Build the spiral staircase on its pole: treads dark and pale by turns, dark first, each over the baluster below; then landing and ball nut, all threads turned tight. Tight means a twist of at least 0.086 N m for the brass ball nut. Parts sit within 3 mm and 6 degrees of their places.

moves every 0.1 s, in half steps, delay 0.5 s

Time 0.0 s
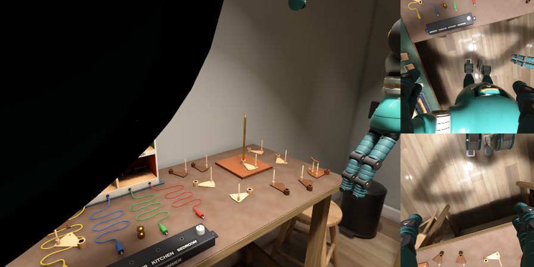C516 R581547337500600499404500471126t500425646i512574647m488574647e652503354 L513478318501600501596499530126t500575645i512426647m488426647e463457277

hold
B502499501
B506495503
B512490506
B519486509
B526481512
B532477515
B536474518
B540471520
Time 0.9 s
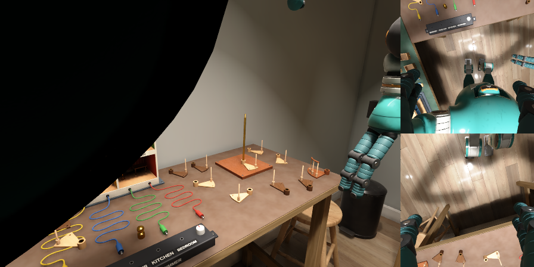C516 R581547338501600500405500470126t500425646i512574647m488574647e653503356 L513478319501600501595499530126t500575645i512426647m488426647e463457277

B543468521
B546466522
B548465524
B549465524
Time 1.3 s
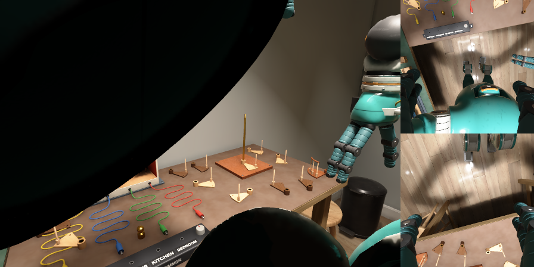C516 R582547353500600500406500467126t500425646i512574647m488574647e653503371 L515478331501600501594499534126t500575645i512426647m488426647e466457286

B550465524
B549465524
B548465524
B546466523
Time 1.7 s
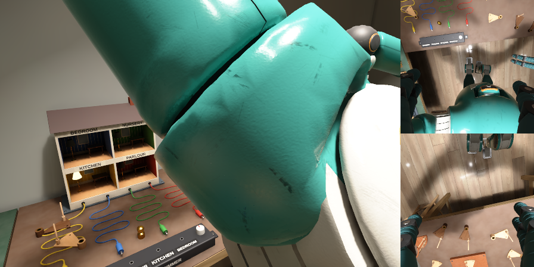C516 R583547376500600500408500460126t500425646i512574647m488574647e652503398 L517478351501600501592499540126t500575645i512426647m488426647e471457301

B543469521
B539472519
B534475516
B529478514
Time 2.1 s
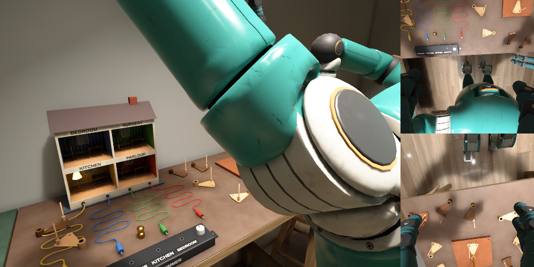C516 R581547402501600499411500454126t500425646i512574647m488574647e649503429 L518478372501600501588499547126t500575645i512426647m488426647e475457319

B524482512
B518487509
B511492506
B505496503
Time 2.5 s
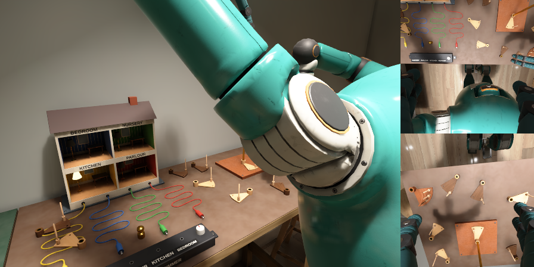C516 R578547425501600499414500448126t500425646i512574647m488574647e644503456 L517478390501600501585499552126t500575645i512426647m488426647e478457335

hold
hold
hold
hold
